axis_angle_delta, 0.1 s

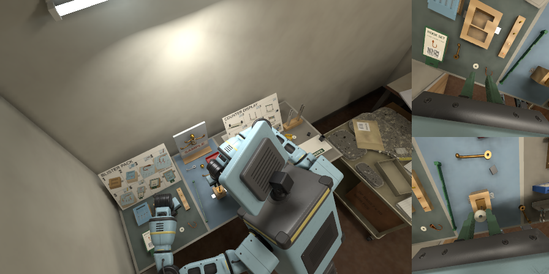R 437 62 153, 1 0 -100, -30 -95 0, 25. L 484 359 191, 1 1 -100, -14 -99 -1, 24. Base. Camera 33 381 1394, 46 -34 -82, -70 -70 -11

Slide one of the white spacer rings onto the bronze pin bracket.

right position: -0.5 0.1 -0.3; gripper: 0.0
base: 0.0 0.0 0.0
